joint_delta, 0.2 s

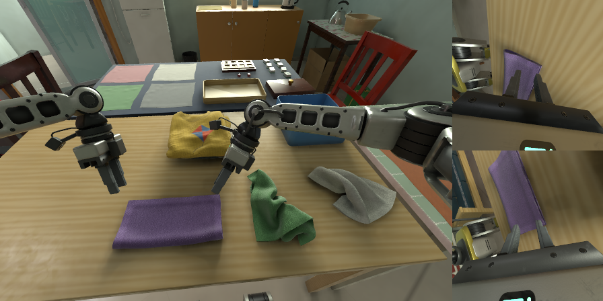R joints 74 31 -91 90 -65 68 -21, 388 -14 831, -37 52 -77, 83 -19 -52, 33. L joints 84 46 -98 83 111 -96 -53, 405 240 844, -48 -13 -87, 88 -2 -48, 28. Torso joints 360. Base. Head -6 46. Camera 120 -8 1235, 69 -7 -72, -10 -99 0

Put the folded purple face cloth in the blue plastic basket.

R529493476545458460637503 L507535512532496516495500 B500500500
